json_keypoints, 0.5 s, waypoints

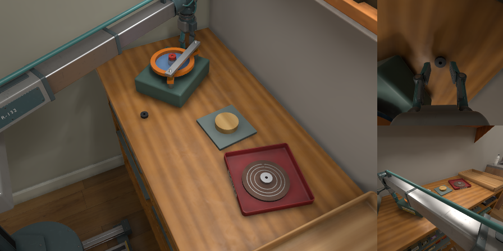R 960 375 44, 0 0 -100, 95 32 0, 44. Base. Camera 419 -774 916, 28 60 -75, 90 -44 -1
{"arm": {"points": [960.0, 374.3, 164.1, 929.7, 364.3, 44.1, 990.0, 385.0, 44.1]}, "base": [0.0, 0.0, 0.000]}

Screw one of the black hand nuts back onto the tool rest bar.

{"arm": {"points": [960.1, 374.3, 140.1, 929.7, 364.4, 20.1, 990.0, 384.9, 20.1]}, "base": [-0.5, 0.0, 0.000]}
